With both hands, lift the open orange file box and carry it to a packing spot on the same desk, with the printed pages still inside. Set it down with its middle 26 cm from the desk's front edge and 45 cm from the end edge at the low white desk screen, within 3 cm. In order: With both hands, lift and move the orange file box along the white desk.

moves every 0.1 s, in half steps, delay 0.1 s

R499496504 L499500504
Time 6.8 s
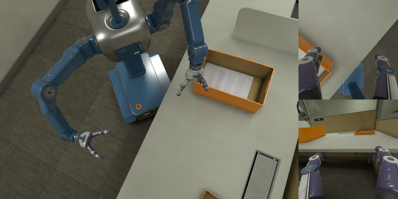C568 R393811307596506473473504404126t500425646i512574647m488574647e332738369 L520769366492591459406480473126t500575645i512426647m488426647e505677465

R492494502 L501494504
R493486504e530504480 L501486504e505498455
R495474505e534492479 L501474506e505486455
R497462505e535480477 L501464506e505474455
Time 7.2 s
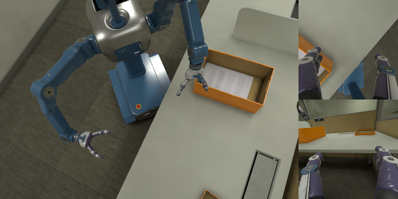C568 R393809307596506473473504404126t500425646i512574647m488574647e332737369 L519767366492591459406480473126t500575645i512426647m488426647e505676464

R497454503e532472480 L501456506e503468456
R495444503e529464482 L501446504e502464458
R495442503e527462483 L501442504e502462458
R495448505e532466480 L499444504e502464458
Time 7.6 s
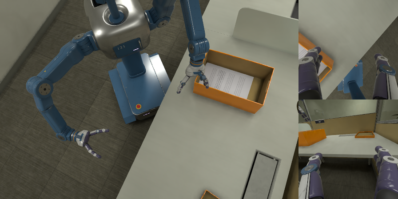C568 R393800307596506473473504404126t500425646i512574647m488574647e331729369 L519758366492591459406480473126t500575645i512426647m488426647e505668465

R495454503e535470477 L501448504e502466458
R495454503e535470477 L501446504e502464458
R495452503e535470477 L501446504e504464458
R495452505e535468477 L501444506e502464458
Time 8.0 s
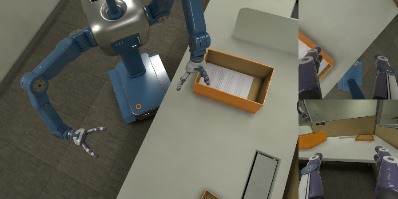C568 R393790307596506473473504404126t500425646i512574647m488574647e331719370 L519749366492591460406480473126t500575645i512426647m488426647e505659464

R495454505e537470476 L501446506e504464458
R495454503e537472474 L501446504e504464458
R495454503e537470476 L501444504e501464456
R495452503e537468476 L501444504e501464456
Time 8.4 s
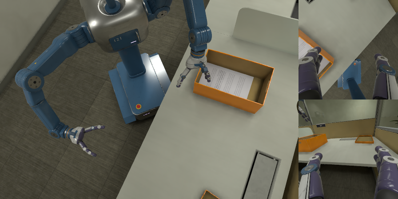C568 R393781307596506473473504404126t500425646i512574647m488574647e330710370 L519740366492591460406480473126t500575645i512426647m488426647e505650465

R495454505e537470476 L501444504e503464456
R495452505e537470476 L501442504e501464456
R495452503e537470476 L501442504e501464456
R495452503e539470474 L501444504e503466456
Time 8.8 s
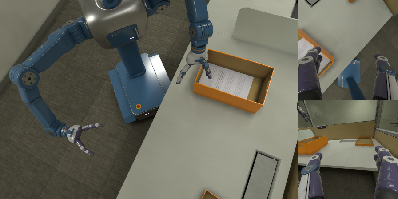C568 R393772307596506473473504404126t500425646i512574647m488574647e330701370 L519731366492591460406480473126t500575645i512426647m488426647e505641465

R495456503e539472474 L501446504e503466456
R495456505e539472474 L501446506e503466456
R495458505e541474473 L501448506e505466453
R495466503e546478470 L503456505e506468451
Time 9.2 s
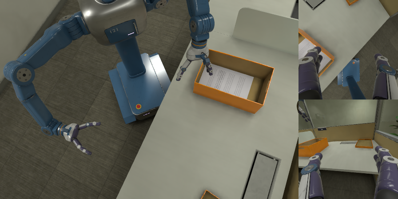C568 R393763307596506473473504404126t500425646i512574647m488574647e330692370 L519722366492591460406480473126t500575645i512426647m488426647e505632465

R495480503e546494470 L501470504e506482451
L501484504500500500500
hold
R495494503
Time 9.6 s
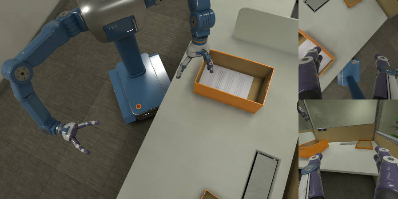C568 R393760307596506473473504404126t500425646i512574647m488574647e331687369 L519718366492591459406480473126t500575645i512426647m488426647e505626465

hold
hold
R507502511500498502500t500507500i500492500m500492500 L510506514500498506500t500492500i500509500m500509500
R523510517500496502500t500512500i500488500m500488500 L520518522499494513500t500488500i500512500m500512500
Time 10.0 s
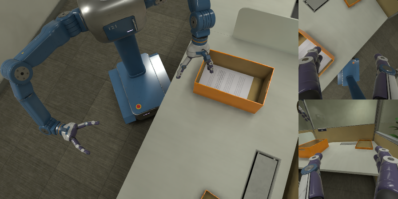C568 R393760307596506474473504404126t500425646i512573647m488573647e331687369 L519718366492591459406480473126t500575646i512426647m488426647e505626465

R543518530500492500500t500511500i500489500m500489500 L533536531499492521500t500489500i500511500m500511500
R558522543500488500500t500509499i500490499m500490499 L542548537499490527500t500491500i500511500m500511500
R569528553500486500500t500507500i500489500m500489500 L552552534496486532500t500493500i500511500m500511500
R574532556500484500500t500506500i500489500m500489500 L559550530492482533500t500494500i500511500m500511500
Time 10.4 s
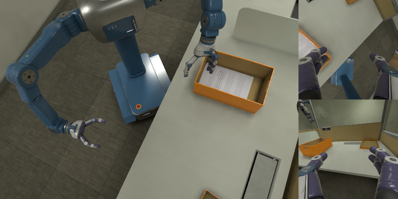C568 R404764313598505481480504402102t500439646i512558647m488558647e338688365 L525725370479588457412464469102t500561646i512442647m488442647e523634471

R574536557500482498500t500506500i500488500m500488500 L568546524489478530500t500494500i500511500m500511500
R577536559500482498500t500507500i500489500m500489500 L578542523488476526500t500494500i500511500m500511500
R576534557500482498500t500507500i500489500m500489500 L590540521486474520500t500493500i500511500m500511500
R576536557500482498500t500508500i500495500m500495500 L596538521486470516500t500492500i500511500m500511500
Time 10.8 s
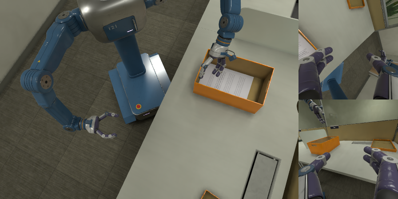C568 R420772325600504493493503400080t500447646i512544647m488544647e353691359 L540735371469577445427443461081t500553646i512455647m488455647e547659483

R576536557500482500500t500509500i500495500m500495500 L600538526488468511500t500491500i500512500m500512500
R577536559498482500500t500509500i500496500m500496500 L601538530492468508500t500491500i500512500m500512500
R576534557498484499500t500509500 L599540539499468502500t500491500i500511500m500511500
R576536557500484498500t500507499i500492499m500492499 L594542546503470497500t500490500i500506500m500506500
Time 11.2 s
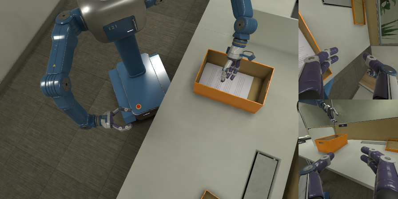C568 R437780336600503506506503400064t500457646i512538647m488538647e371698356 L561743370475570433444433452057t500543646i512469647m488469647e556682490

R577536559500482498500t500503500i500499500m500499500 L587548556511474493500t500489500i500504500m500504500
R576534557500482498500t500501500 L578550565516476490500t500488500
R576534557500482498500 L572552572521478486500t500492498i500507498m500507498
R576534557500484498500 L567550578525482483500t500495500i500500499m500500499
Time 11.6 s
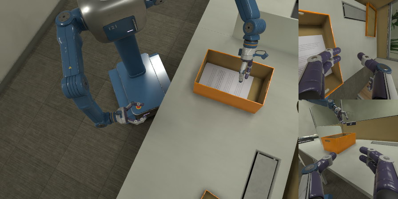C568 R454788348598501519519502402057t500462646i512536647m488536647e389706358 L582755375491576435451440436039t500530646i512474647m488474647e557688490

R579534558498484499500 L566550582529484482500t500498500i500499500m500499500
R581534560498482500500 L565550587530484482500
R579532558500482500500 L561546588530486480500
R581532560500482498500 L562542590532488480500
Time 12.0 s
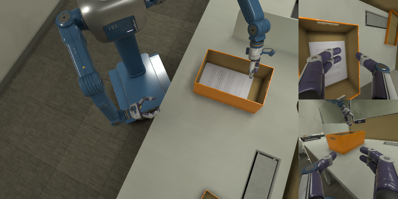C568 R471795359595501532532502405057t500462646i512537647m488537647e403714363 L598768388507587451454459421035t500527646i512475646m488475646e558687488

R579530558500484498500 L562536590532488480500
R577526559500484498500 L560532590532488481500
R572524554500486498500 L552526584530490482500
R559518545498488499500 L543518572527492483500
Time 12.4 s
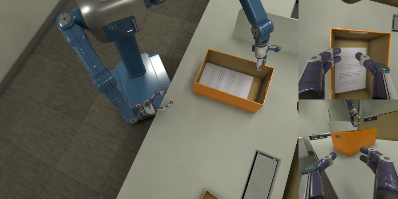C568 R487802371590499544544501410057t500462646i512537647m488537647e414725371 L614778403523593472457484411035t500527646i512474647m488474647e558686483

R541510533500492500500 L529508557521496486500
R527504524500494500500 L515502544514498490500
R512500515 L504494532509498494500
L495492522504498499500
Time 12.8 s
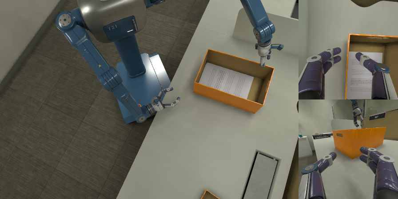C568 R496805376587499549549500413057t500462646i512537647m488537647e418732377 L621782410531594484458498409035t500527646i512474647m488474647e558685479

hold
hold
hold
hold
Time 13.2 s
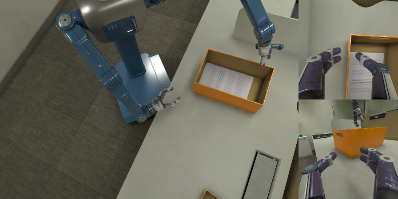C568 R496805377587499549549500413057t500462646i512537647m488537647e418732377 L622782410531594485459499409035t500527646i512474647m488474647e558684478

R496492507 L488490519
L489490521
R496492507
hold
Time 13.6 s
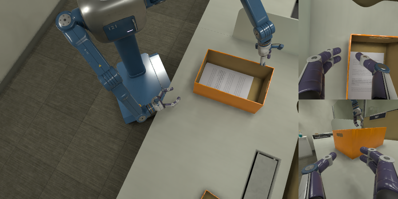C568 R496805377587499549549500413057t500462646i512537647m488537647e419732377 L621781411531594485459499409035t500527646i512474647m488474647e558685479

hold
R504494507 L494504510t500496500i500503500m500503500
R509492510 L500518502t500494500i500505500m500505500
R518492514 L507534494501498498500i500505500m500505500
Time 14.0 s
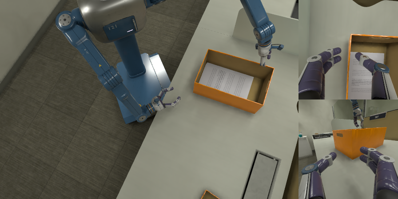C568 R496805377587499549549500413057t500462646i512537647m488537647e419732377 L622783410531594485459499409032t500525646i512476647m488476647e558684477

R525494516 L512544491t500494500i500505500m500505500
R532494519500502500500 L511544495500500498500t500495500i500505500m500505500
R534490520 L508536500t500495500i500505500m500505500
R535488522 L501522506t500495500i500505500m500505500
